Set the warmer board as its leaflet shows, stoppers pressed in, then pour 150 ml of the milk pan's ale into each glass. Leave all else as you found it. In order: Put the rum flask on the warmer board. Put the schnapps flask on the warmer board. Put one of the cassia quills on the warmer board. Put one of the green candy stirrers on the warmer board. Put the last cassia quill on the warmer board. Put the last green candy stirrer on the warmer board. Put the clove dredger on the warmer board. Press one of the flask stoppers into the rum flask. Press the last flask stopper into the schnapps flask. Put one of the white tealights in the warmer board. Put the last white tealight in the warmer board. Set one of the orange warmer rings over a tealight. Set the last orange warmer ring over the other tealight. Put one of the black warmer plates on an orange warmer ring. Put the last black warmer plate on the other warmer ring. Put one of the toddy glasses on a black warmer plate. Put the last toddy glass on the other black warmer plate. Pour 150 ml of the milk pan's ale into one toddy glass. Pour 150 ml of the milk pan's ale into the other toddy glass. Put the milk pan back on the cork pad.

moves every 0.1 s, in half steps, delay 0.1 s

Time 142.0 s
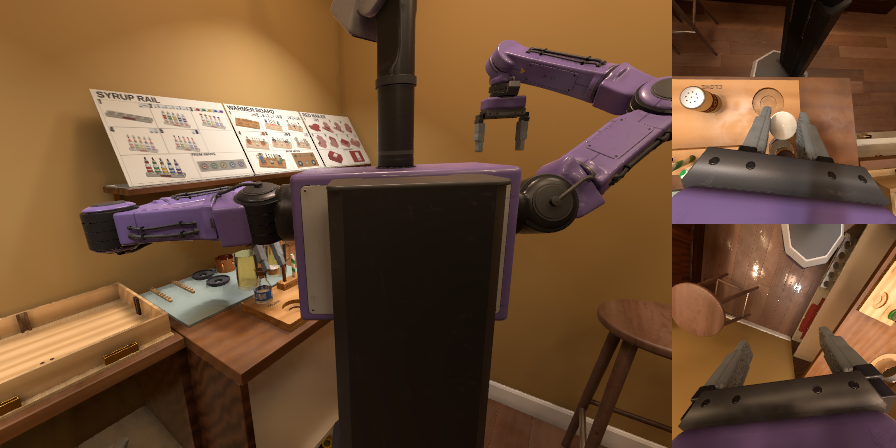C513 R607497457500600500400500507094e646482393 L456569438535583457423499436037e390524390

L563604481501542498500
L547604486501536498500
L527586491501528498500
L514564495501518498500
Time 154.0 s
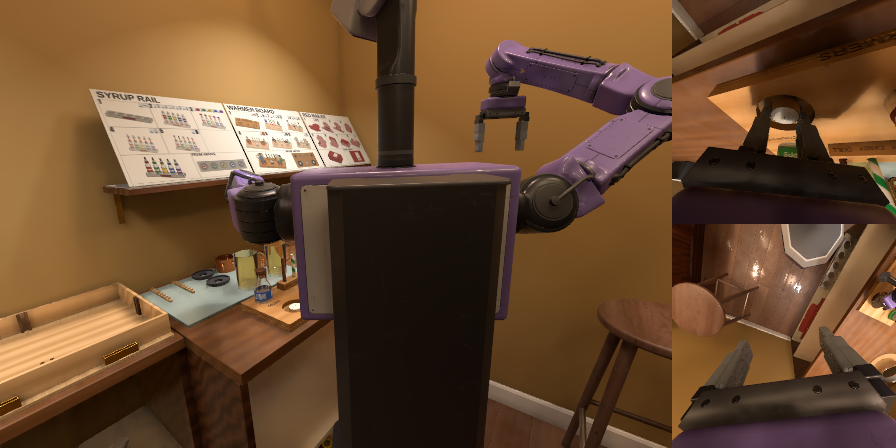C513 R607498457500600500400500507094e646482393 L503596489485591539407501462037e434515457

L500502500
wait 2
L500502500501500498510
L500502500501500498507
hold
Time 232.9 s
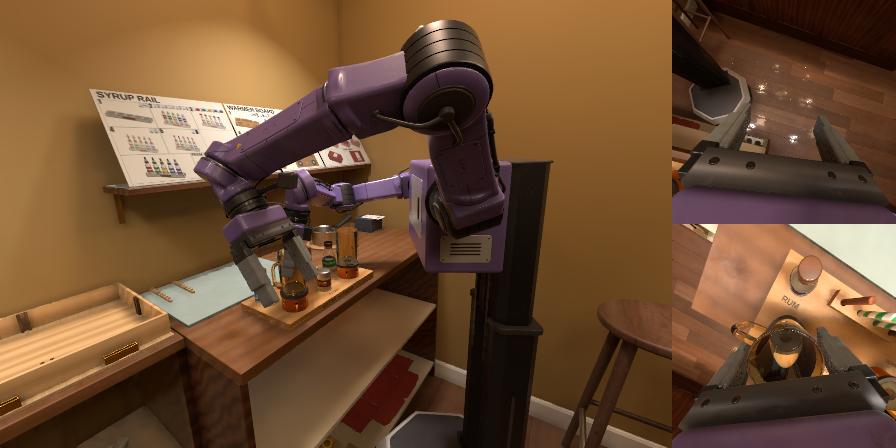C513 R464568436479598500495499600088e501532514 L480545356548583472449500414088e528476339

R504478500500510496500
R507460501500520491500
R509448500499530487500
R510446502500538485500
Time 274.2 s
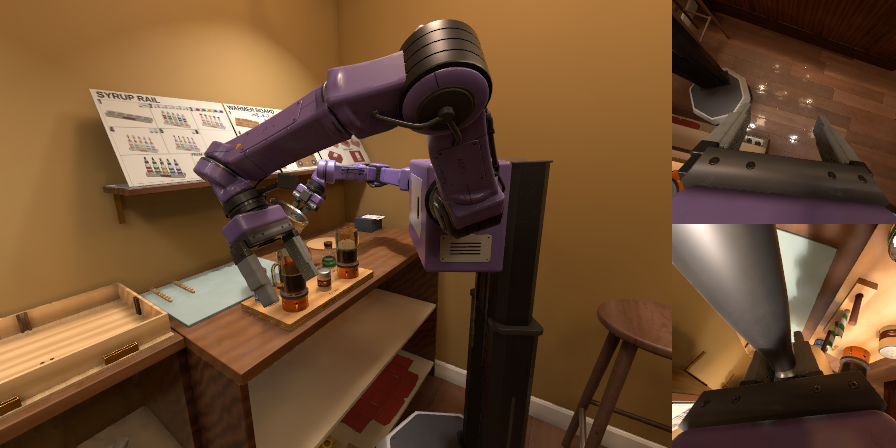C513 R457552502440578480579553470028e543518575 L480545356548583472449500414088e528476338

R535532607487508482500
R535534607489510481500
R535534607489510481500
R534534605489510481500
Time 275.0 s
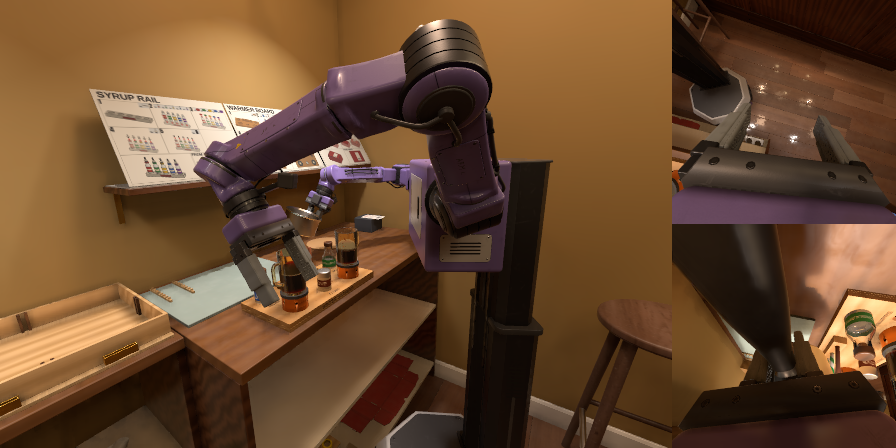C513 R468564538456586476585531457028e570520582 L480545356548583472449500414088e528476338

R534536605494510481500
R535536607496510482500
R536536604496510482500
R536536604497510484500
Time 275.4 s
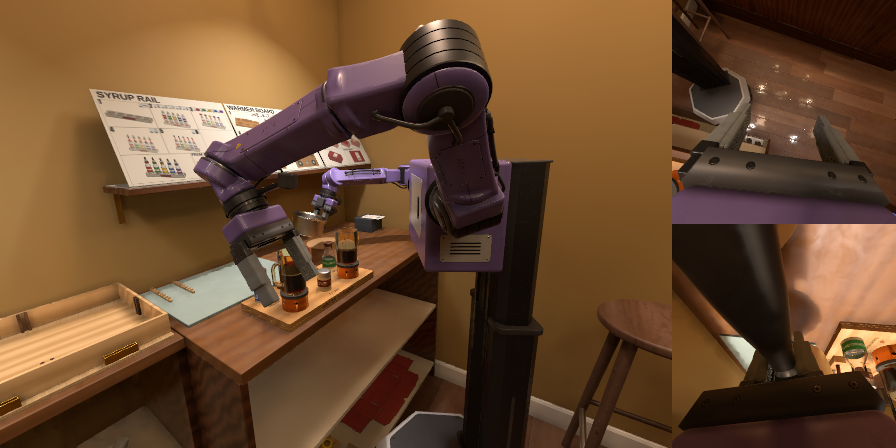C513 R474571556465590476585520452028e577521582 L480545356548583472449500414088e528476338

R539536605497512484500
R537536606500512485500
R536536604500512485500
R536538604502510484500
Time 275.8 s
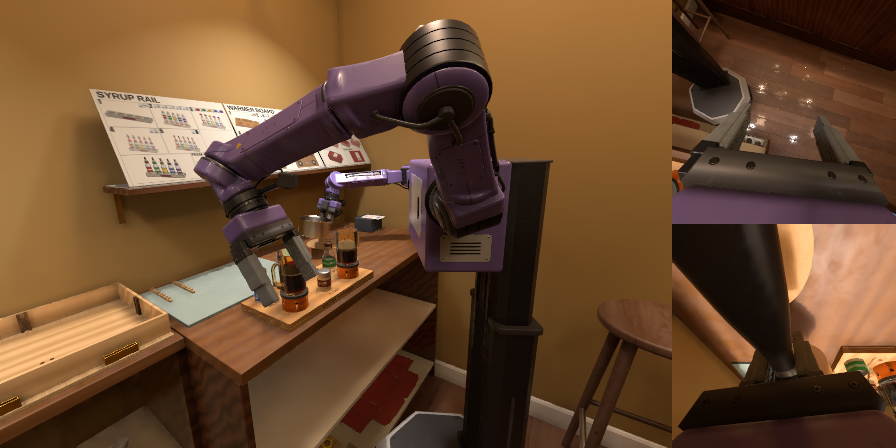C513 R481577574472593477583512446028e580521581 L480544356548583472449500414088e528476338

R536538604502510484500
R536538604502510486500
R535538603503510488500
R532536595503510488500
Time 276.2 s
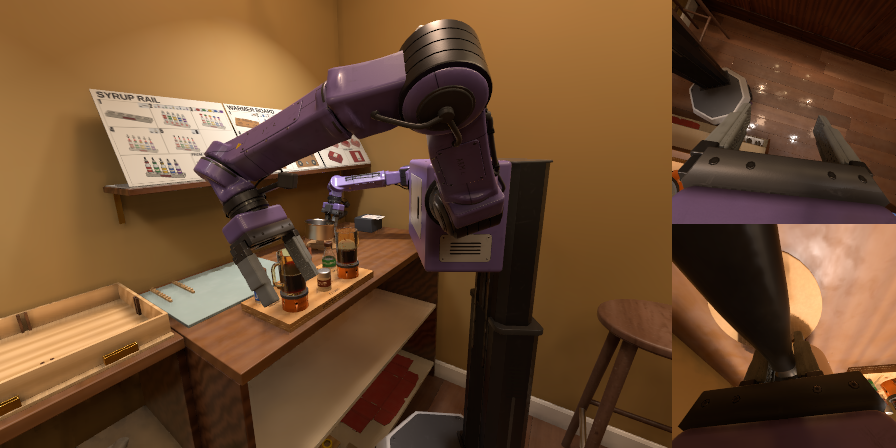C513 R487585592480596479581504441028e579522582 L480544356548583472449500414088e528476338

R531534587504508489500
R526528572503506492500
R520524555504504494500
R512516536
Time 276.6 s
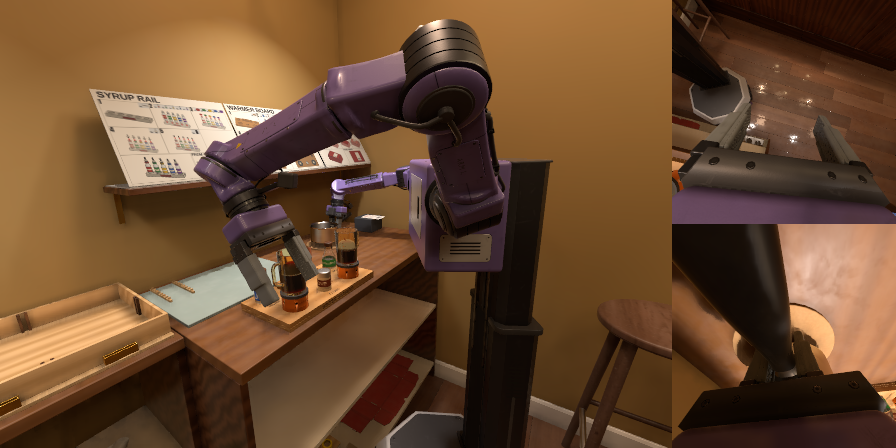C513 R492591606486597482579500438028e575522582 L480544356548583472449500414088e528476338

R506510519
R503502507500500500500
hold
hold
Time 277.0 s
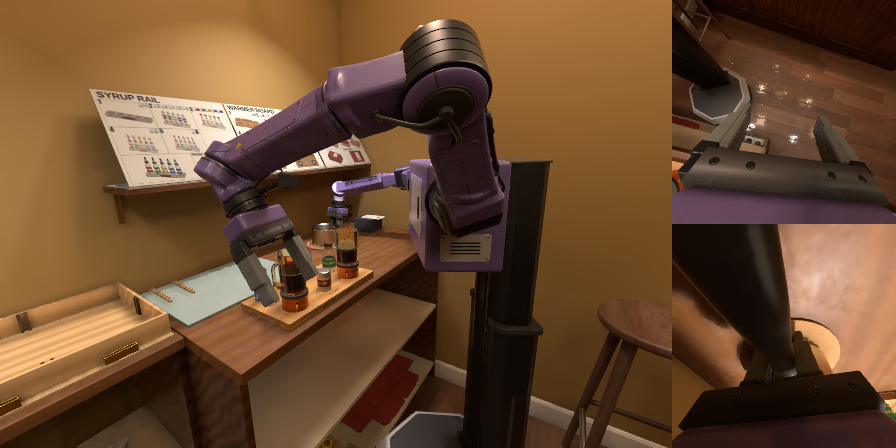C513 R493593610487598484578500438028e574522582 L480544356548583472449500414088e528476338

R500496500
hold
hold
R501498497
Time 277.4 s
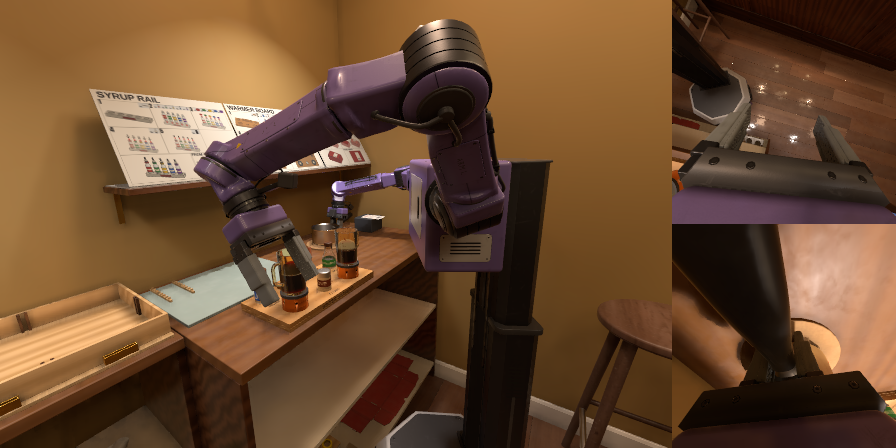C513 R493593610487598484578500438028e573522582 L480544356548583472449500414088e528476338

R501502497
R501504497
R502506499
R500506500
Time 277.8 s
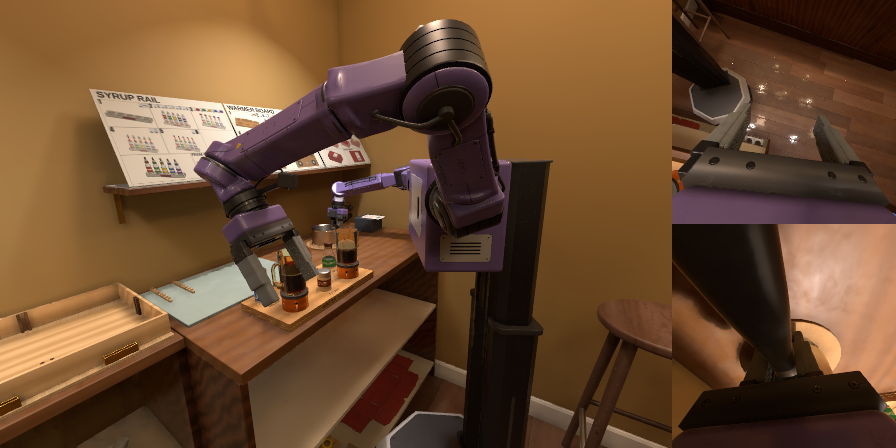C513 R493594610487598484578500438028e573523582 L480544356548583472449500414088e528476338

R500508500
hold
R501502497
hold
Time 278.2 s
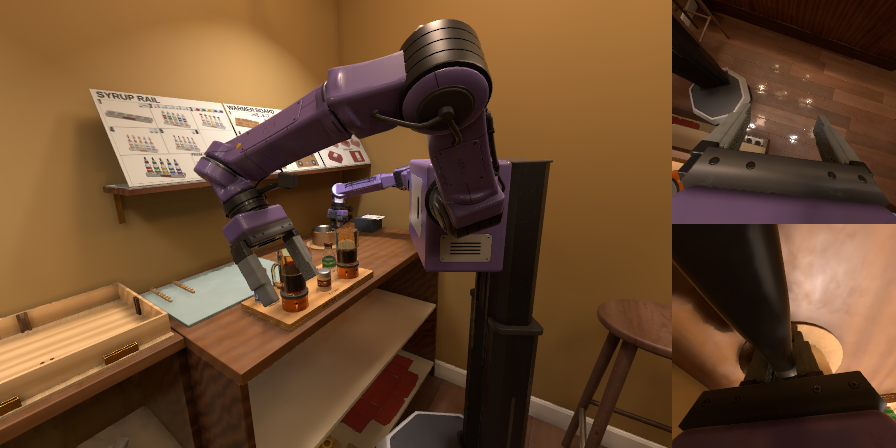C513 R493595610487598483578499437028e573523582 L480544356548583472449500414088e528476338

hold
R500496500498500501500
hold
hold
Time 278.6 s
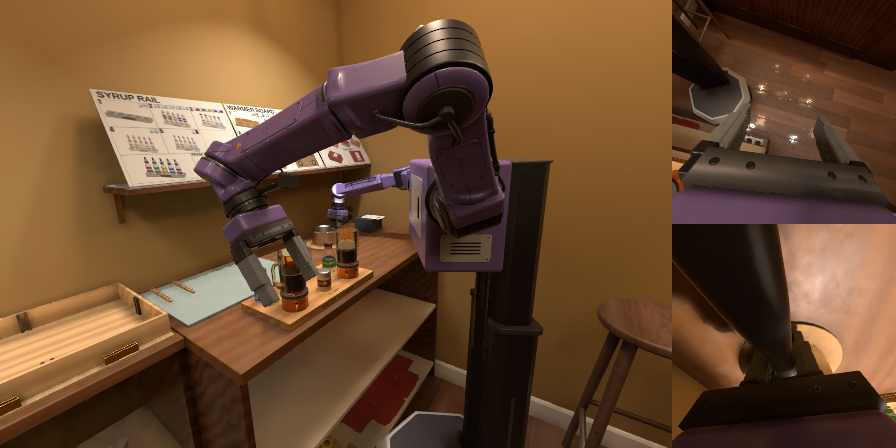C513 R493596610487598483578499437028e573523582 L480545356548583472449500414088e528476338

hold
R500498500500500500534
hold
hold
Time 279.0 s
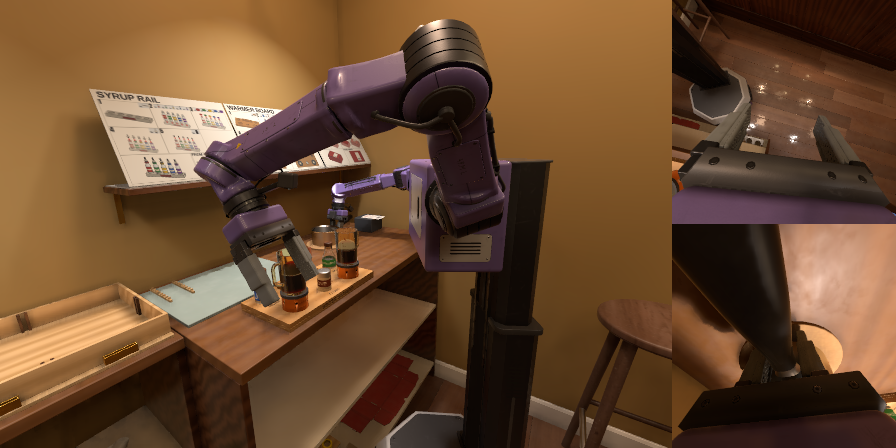C513 R493595610487598483578499438051e573523582 L480544356548583472449500414088e528476338

hold
hold
R503494501497502503500
R504484505494504507500
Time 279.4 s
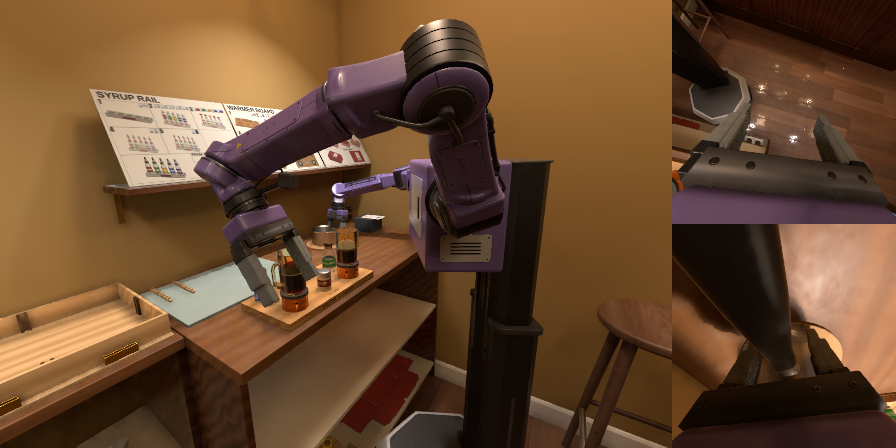C513 R493595610487598483578499438062e572523582 L480545356548583472449500414088e528476338

R510460507487508515500
R515436509479510521508
R521422502475512522500
R527416488476512520517
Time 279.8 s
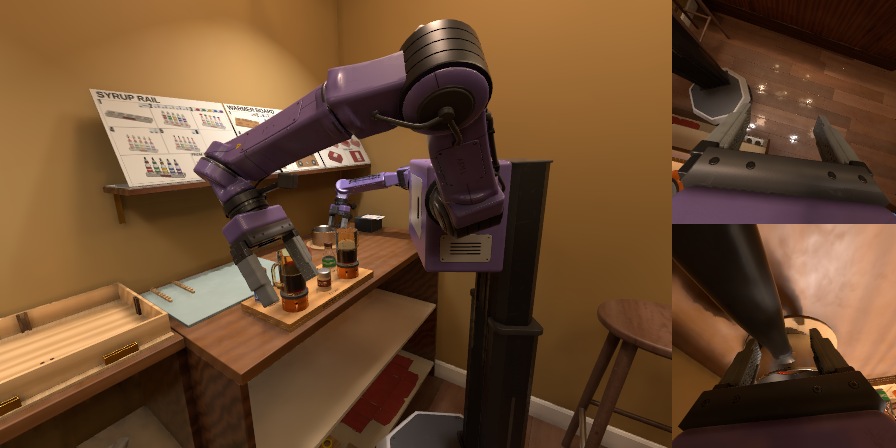C513 R495588611478594476575501434070e577522582 L480545356548583472449500414088e528476338

R541418464484508514500
R558418443494504505508
R574420430505498496500
R584422423512494488500
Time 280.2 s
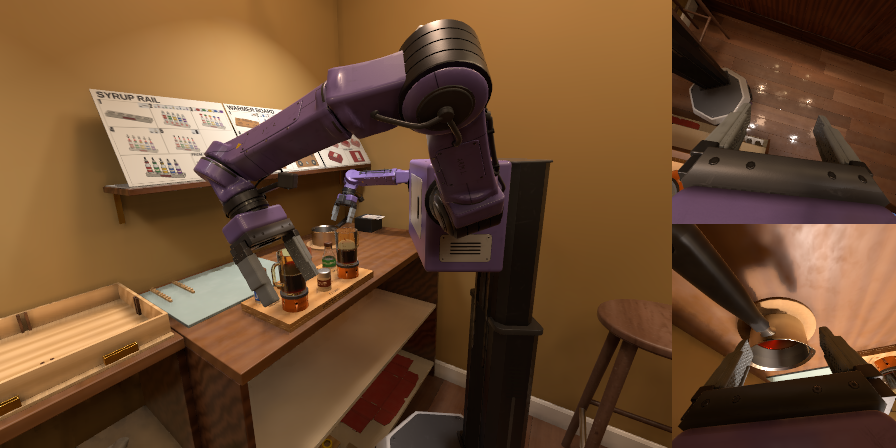C513 R502574605470590470572501430094e589522580 L480544356548583472449500414088e528476338

R586426424518490481500
R582432430522486477500
R569446443521488479500
R550462460517490484500
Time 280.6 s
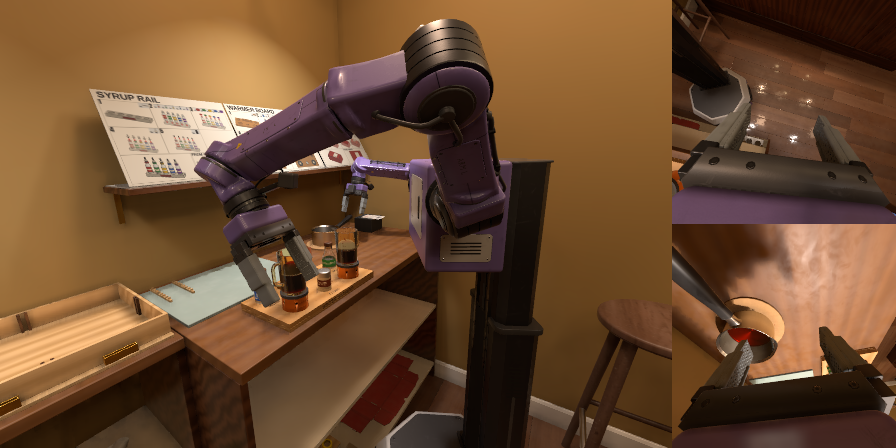C513 R516562593480596478575501434094e603522575 L480544356548583472449500414088e528476338

R531478475510494489500
hold
hold
hold
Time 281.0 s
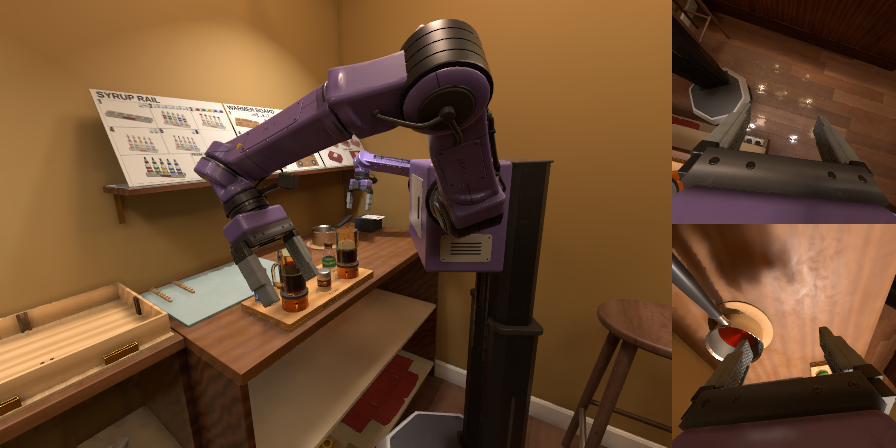C513 R521558589486598484578501437094e607520573 L480544356548583472449500414088e528476338

hold
hold
hold
hold
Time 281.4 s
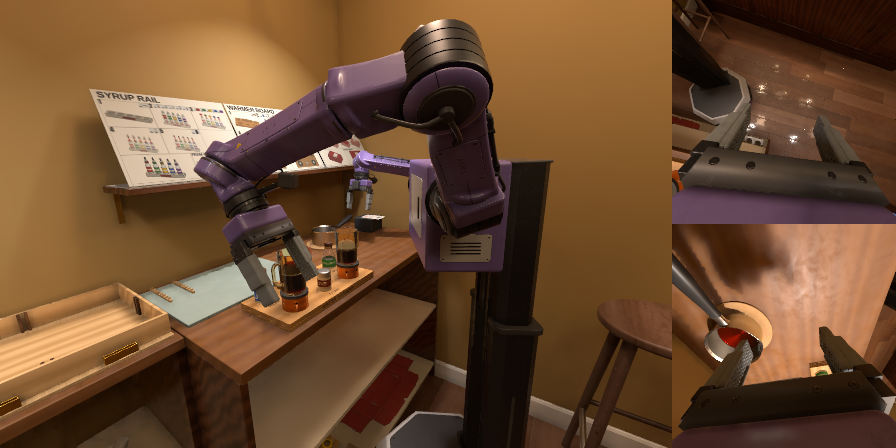C513 R521558589486598484578500437094e607520573 L480544356548583472449500414088e528476338

R498500501
hold
hold
hold
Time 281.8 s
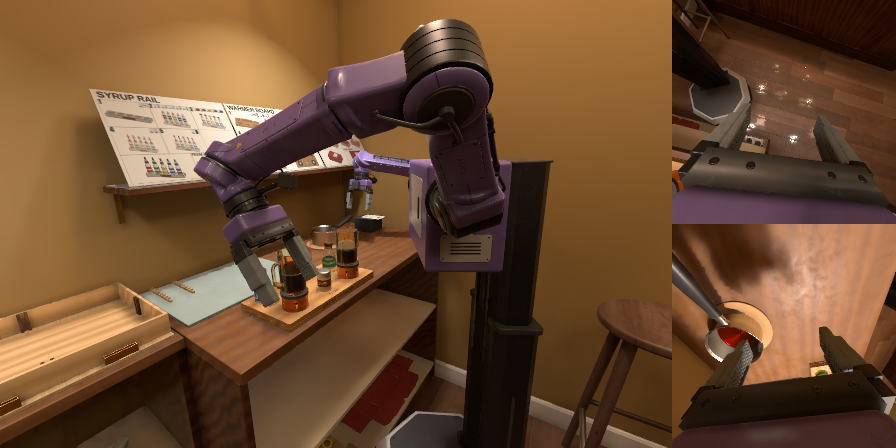C513 R521558589487598484578500437094e607520573 L480544356548583472449500414088e528476338

hold
hold
hold
hold
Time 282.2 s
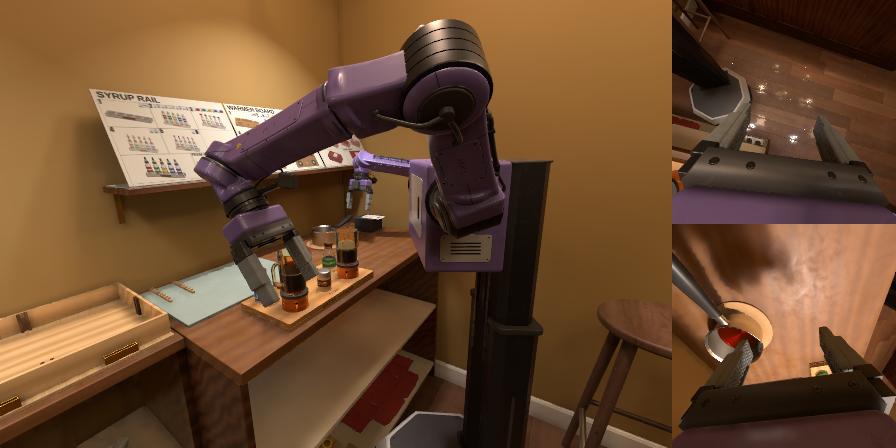C513 R521558589487598484578500437094e607520573 L480544356548583472449500414088e528476338

hold
hold
hold
hold
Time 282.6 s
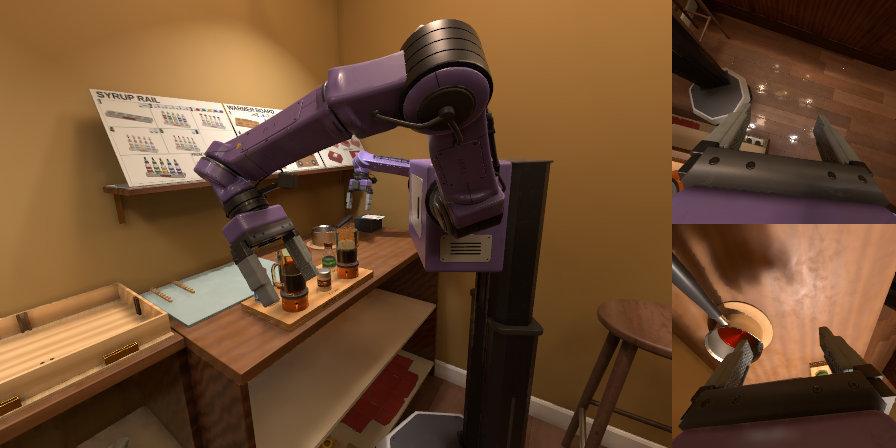C513 R521558589487598484578500437094e607520573 L480544356548583472449500414088e528476338

hold
hold
hold
hold
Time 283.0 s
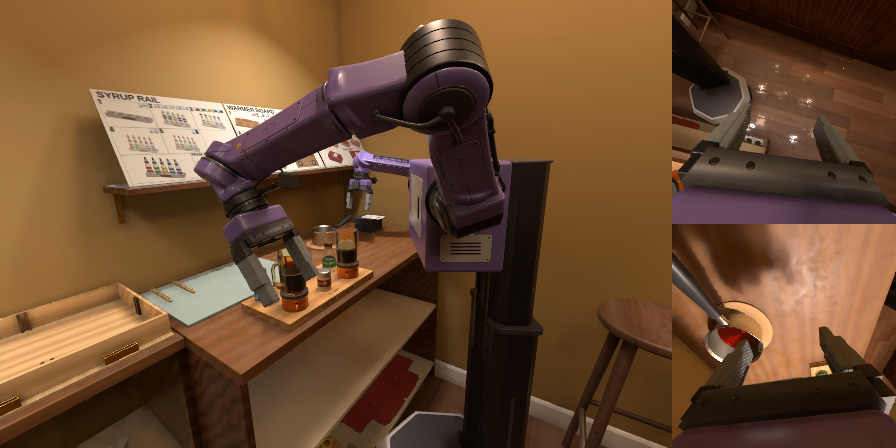C513 R521558589487598484578500437094e607520573 L480544356548583472449500414088e528476338

hold
hold
hold
hold
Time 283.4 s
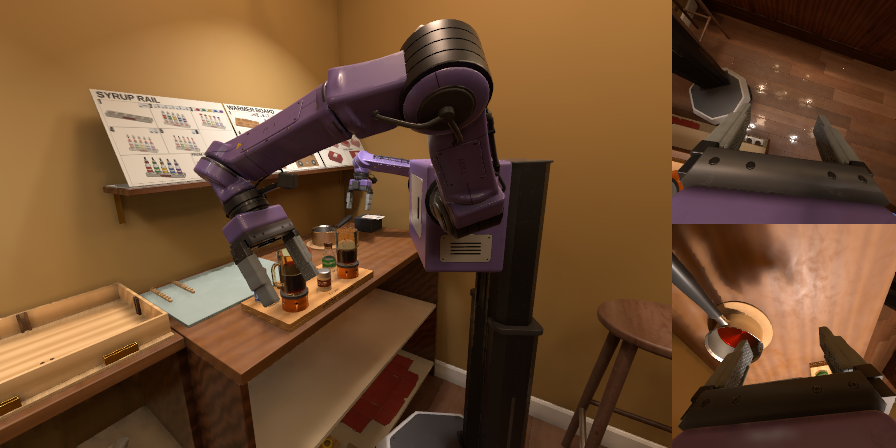C513 R521558589487598484578500437094e607520573 L480544356548583472449500414088e528476338

done
